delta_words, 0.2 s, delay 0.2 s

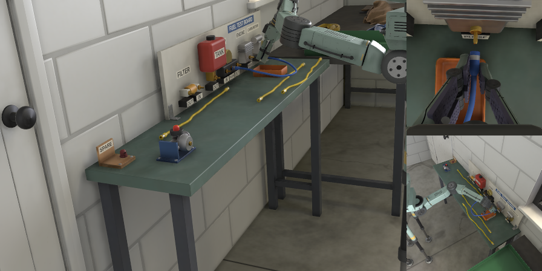R 211 490 2204, -43 88 21, 43 0 90, 11. Base. Camera 1361, -3 35 94, 100 9 0

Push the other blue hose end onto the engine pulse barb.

R left 17 up 1 away 8 tipaway 0 close 11 B500500500
